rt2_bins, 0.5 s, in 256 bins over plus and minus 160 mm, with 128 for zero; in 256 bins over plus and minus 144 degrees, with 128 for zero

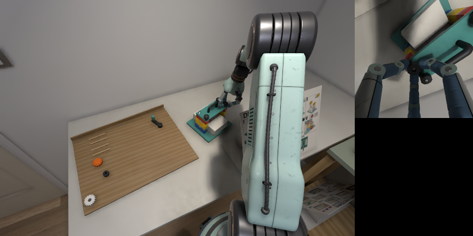R 372 -418 135, 11 7 -99, 93 35 13, 20, tips 0 -18 146, 16 9 146, -14 9 146. Base. Head -39 48. Camera 34 160 722, 52 -42 -74, -63 -78 0

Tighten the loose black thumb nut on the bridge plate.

0 128 128 129 131 134 75 245 128 128 128 128 128 128 128 128 128 128 128 128 128 128
